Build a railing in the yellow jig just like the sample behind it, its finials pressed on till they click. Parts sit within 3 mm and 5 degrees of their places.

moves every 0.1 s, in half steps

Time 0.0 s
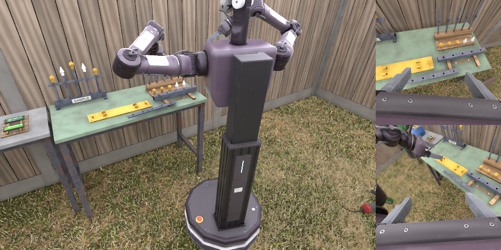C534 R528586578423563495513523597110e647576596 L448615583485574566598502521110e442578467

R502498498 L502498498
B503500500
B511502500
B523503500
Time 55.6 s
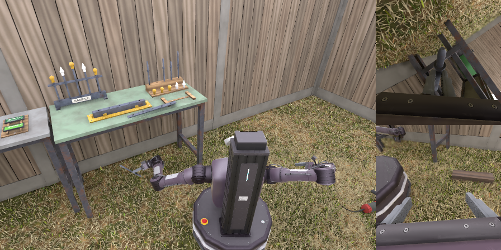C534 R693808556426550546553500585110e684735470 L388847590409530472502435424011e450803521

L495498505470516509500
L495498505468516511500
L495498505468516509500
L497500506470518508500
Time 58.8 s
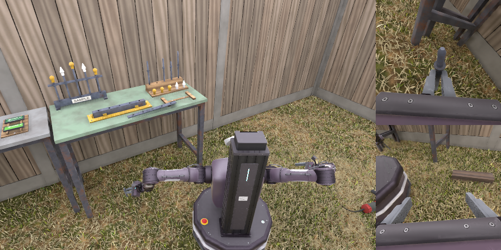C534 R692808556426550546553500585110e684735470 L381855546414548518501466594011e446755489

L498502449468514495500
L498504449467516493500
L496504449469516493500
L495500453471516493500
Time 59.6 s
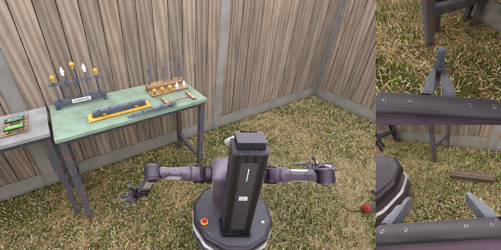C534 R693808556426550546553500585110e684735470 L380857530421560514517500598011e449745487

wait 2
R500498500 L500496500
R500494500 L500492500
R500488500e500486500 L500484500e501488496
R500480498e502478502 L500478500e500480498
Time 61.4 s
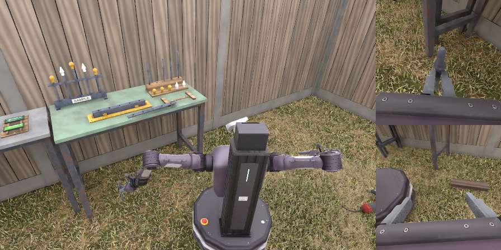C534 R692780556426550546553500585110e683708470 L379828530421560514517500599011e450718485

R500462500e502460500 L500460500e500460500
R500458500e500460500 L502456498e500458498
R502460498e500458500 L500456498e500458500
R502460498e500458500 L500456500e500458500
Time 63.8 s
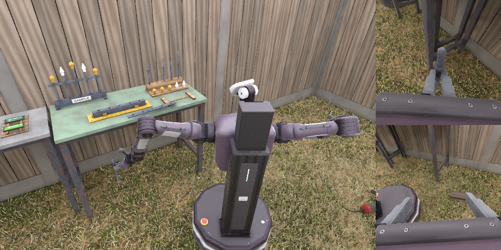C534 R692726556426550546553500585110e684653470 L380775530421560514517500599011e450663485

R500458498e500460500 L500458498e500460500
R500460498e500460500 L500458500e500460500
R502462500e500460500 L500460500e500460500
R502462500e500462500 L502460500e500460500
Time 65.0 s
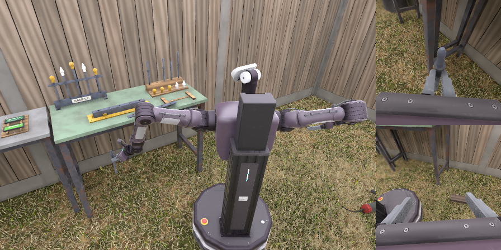C534 R692708556426550546553500585110e684635470 L380757530421560514517500599011e449646486

R502496500 L500494500
R500492500 L500490498
R500486498e500486500 L500484498e500484500
R500480498e502476502 L500476498e500476502
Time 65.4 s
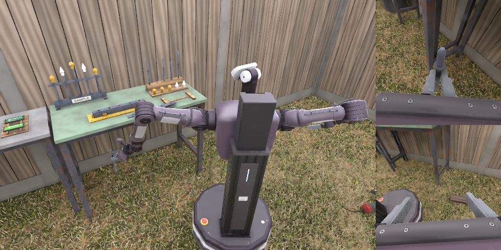C534 R692706556426550546553500585110e684634470 L379755530421560514517500599011e449644486

R502474500e502472502 L500472500e500472502
R500468500e500468500 L502466500e500468500
R500462498e500462500 L500460498e500460500
R502456498e500458500 L500454498e502456498
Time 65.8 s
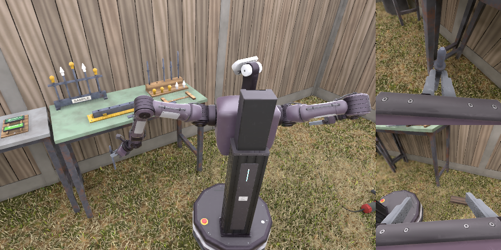C534 R692698556426550546553500585110e684626470 L379747530421560514517500599011e449637486

R502450498e498458498 L500450500e503454496
R500448498e496456497 L500446500e505452495
R500454500e498458498 L500450498e505454497
R500460500e500460500 L500456498e502458498
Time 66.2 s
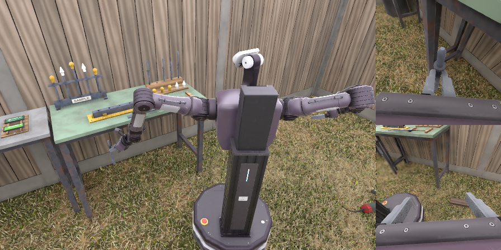C534 R692687556426550546553500585110e684617470 L379736530421560514517500599011e450626485

R500462500e500462500 L502460500e500460500
R500462498e500462500 L502460500e500460500
R502462498e502462500 L500460500e500462500
R502460498e502460500 L500458500e500460500
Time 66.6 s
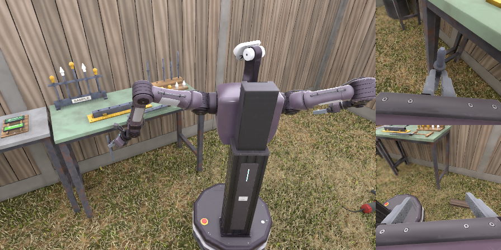C534 R692679556426550546553500585110e684608470 L379728530421560514517500599011e450618485

R500458500e500458500 L500456498e500458500
R500458500e500458500 L500456498e502456498
R500460498e500460500 L500458498e500458500
R502458498e500460500 L502456500e500458500
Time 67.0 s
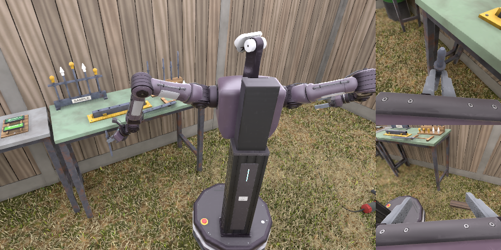C534 R692669556426550546553500585110e684599470 L379718530421560514517500599011e450608485

R502458500e500460500 L502456500e500458500
R500460500e500460500 L500458498e500460500
R500462498e500460500 L500460498e500460500
R502460498e500460500 L500458500e500458498
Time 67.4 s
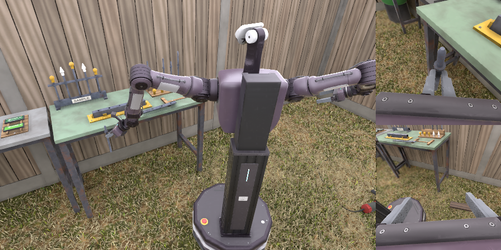C534 R692660556426550546553500585110e684590470 L379709530421560514517500599011e450599485

R502458498e500458500 L502456500e500458500
R500456498e500458500 L502454500e502456498
R500458498e500458500 L500456498e500458500
R500458500e500458500 L500456498e500456500
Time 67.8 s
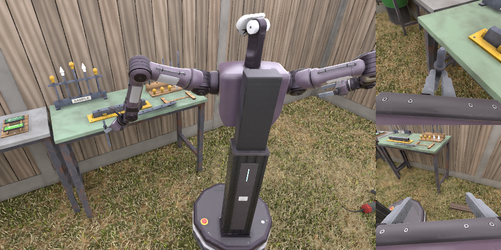C534 R692651556426550546553500585110e684580470 L379700530421560514517500599011e450590485

R500460500e500458500 L500458498e500458500
R500462498e502460502 L500460500e500460500
R502460498e500460500 L502458500e500458500
R502458498e500460500 L502454498e502456498
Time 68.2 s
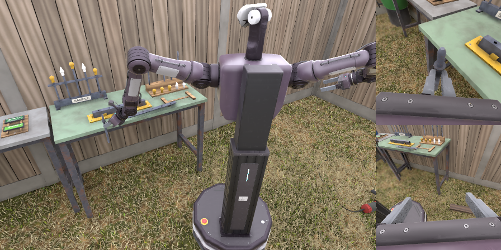C534 R692642556426550546553500585110e684571470 L380691530421560514517500599011e450581486

R502460498e500460500 L500456498e500458500
R500460498e500460500 L500460500e500460500
R500460500e500460500 L500460500e500460500
R500460500e500460500 L500458498e500460498
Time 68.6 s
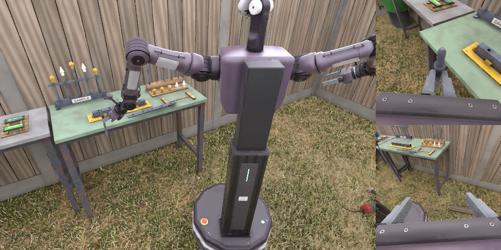C534 R692633556426550546553500585110e684562470 L379682530421560514517500599011e450572486

R502458498e500460500 L502456498e502458498
R502460498e500462500 L502458498e500458500
R502462498e500462500 L500458498e500460500
R500462500e500462500 L500460500e500460500
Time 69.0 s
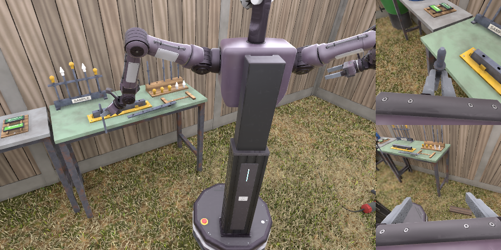C534 R693624556426550546553500585110e684553470 L379673530421560514517500599011e450563485

R500462498e500462500 L500462500e500462500
R500460498e500460500 L502460500e500460500
R502460498e500460500 L502458498e500458498
R502462498e502460500 L500458498e500460500
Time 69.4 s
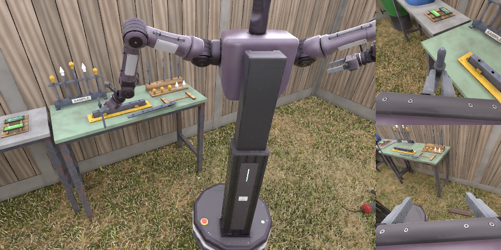C534 R692615556426550546553500585110e684544470 L380664530421560514517500599011e450554486

R500468498e504460503 L500464498e497462504
R500474500e503464505 L502472498e495468505
R500480500e502476502 L500478498e498478502
R502486498e500486500 L500484500e500486500
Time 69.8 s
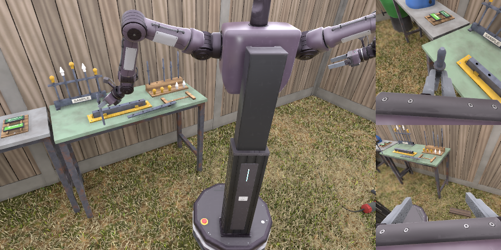C534 R692611556426550546553500585110e684537471 L379659530421560514517500599011e449547486

R502492498
hold
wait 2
B501501500
R500498498 B507504500
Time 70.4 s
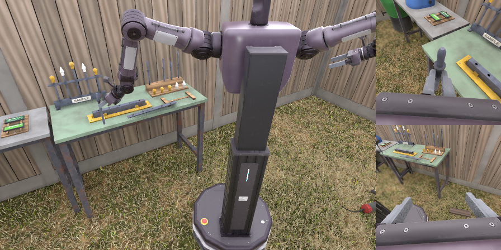C534 R692610556426550546553500585110e684536471 L379658530421560514517500599011e449547486

B518509500
B530515500
B540521499
B547524499
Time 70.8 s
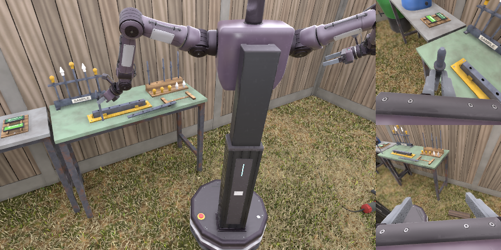C534 R689610564426549546553500585110e678536483 L375657538421559514517499598011e443547499

B552526500
B554528500
B553528499
B549525499
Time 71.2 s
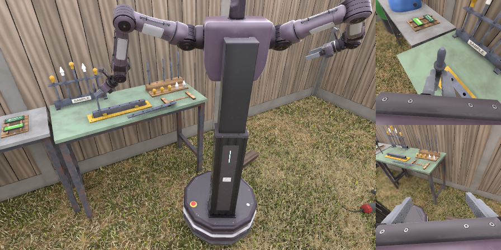C534 R674610592426550546553500585110e666536506 L361658567421560514517500598011e431547523

B543522500
B534518500
B524512500
B512506500
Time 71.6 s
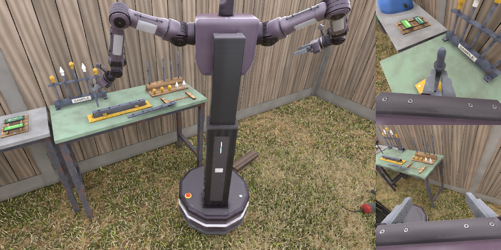C534 R666610608427550546553500585110e658536522 L354659582421560514517500598011e424547539

hold
hold
hold
hold
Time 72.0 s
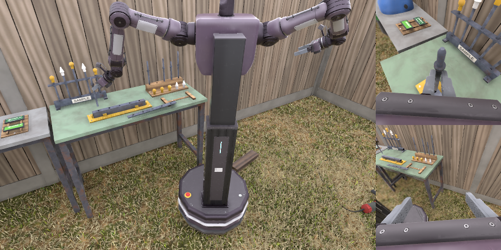C534 R667609607427549546553500585110e658536522 L354658582421560514517499598011e423546539

hold
hold
hold
hold
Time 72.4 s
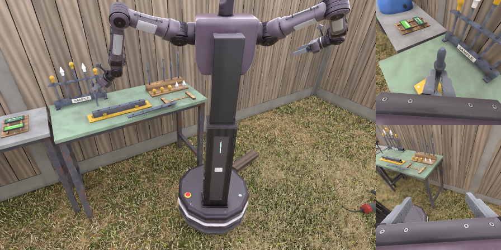C534 R666610609427550546553500585110e658536523 L353658584421560514517500598011e423547539

hold
hold
L501510494
L499524492
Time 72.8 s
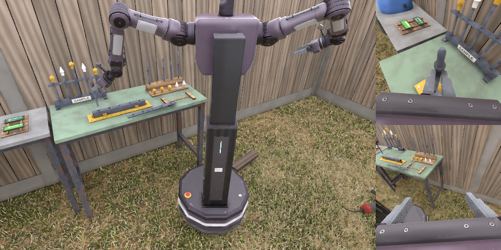C534 R666610608426550546553500585110e658536523 L353658583421560514517499598011e423547540

L501528494500500502500
L501522494
L501510496
hold
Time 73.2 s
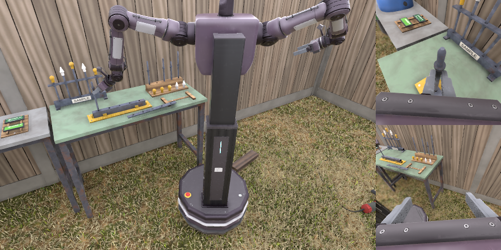C534 R666609608427550546553500585110e658536523 L353664582421559514517500598011e421550543

hold
hold
hold
hold
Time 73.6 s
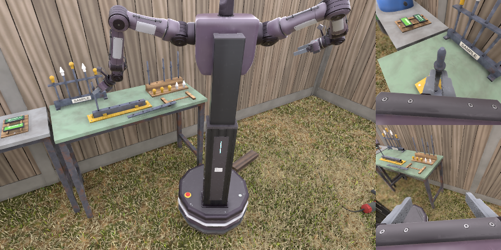C534 R666609608426550546553500585110e658536523 L353664582421559514517500598011e421550543

L500508500
L500516500500498500500
L500520498
L502522498
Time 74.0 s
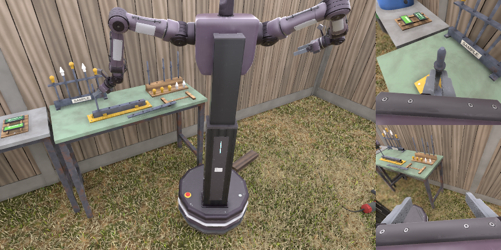C534 R666609608426550546553500585110e658536523 L353668582421559513517500599011e420553545

L502526498
L500528498
L500526500
L502522500
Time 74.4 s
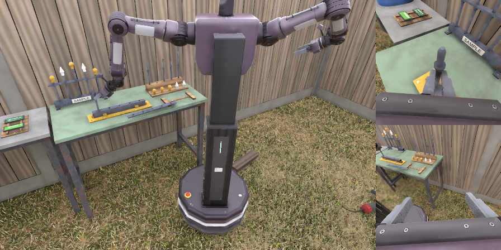C534 R666609608426550546553500585110e658536523 L353675582421560513517500599011e418557549

L502512498
hold
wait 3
L502500498
L503500496
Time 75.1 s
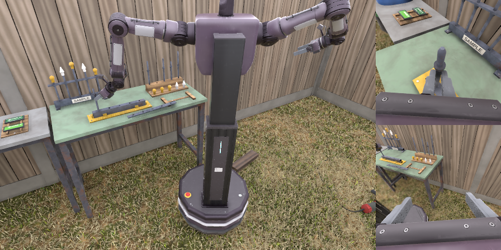C534 R666609608426550546553500585110e658536523 L353676582421559513517500599011e417559550

hold
hold
hold
L500500498500500500525
hold
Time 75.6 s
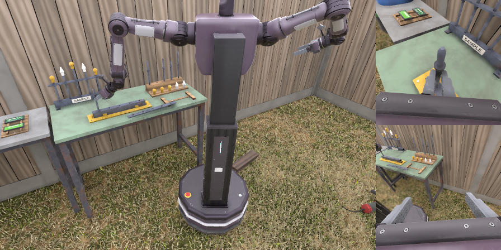C534 R666610608426550546553500585110e658536523 L353676582420559514517500599011e417559550

hold
hold
hold
hold
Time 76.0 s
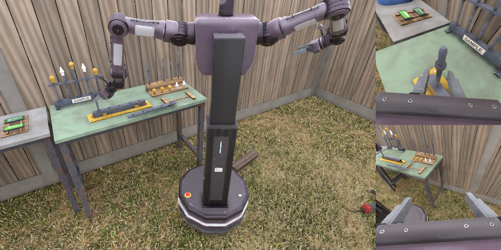C534 R666610608426550546553500585110e658536523 L353676581420559514517500599036e417559550

hold
hold
L510492498
L525480496
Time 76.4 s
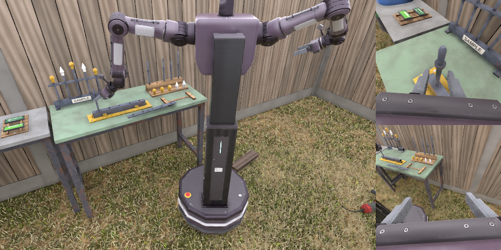C534 R666609608427550546553500585110e658536523 L355675581420559514517500599036e417558549

L543468495500502498500
L561458499498504498500e517460466
L570460519496508497500e517464466
L573468550495514493500
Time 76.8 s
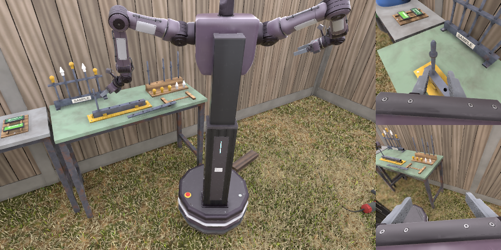C534 R667609608426549546553500585110e658536523 L369667584423561516521501598036e421550543

L572478568494518489500
L571482576492520489500
L569480578492522489500
L567480577492522489500
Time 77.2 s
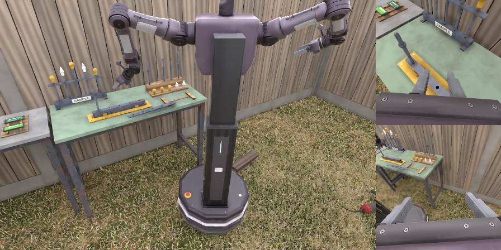C534 R666610608426550546553500585110e658536523 L384662601432569524537505593036e422548540

L565480577494522489500
L562478581494522489500
L560478584492520489500e486536510
L555478586492520489500
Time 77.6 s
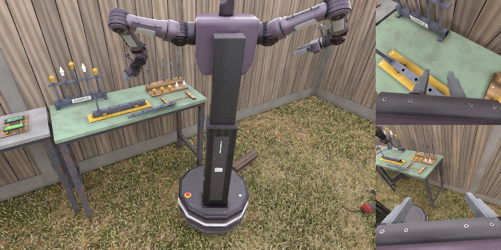C534 R667610608426549546553500585110e658536523 L398657620442576530552506585036e420553542

L549476587492522489500
L545476588492522489500
L545476590492520489500
L545476590492520489500
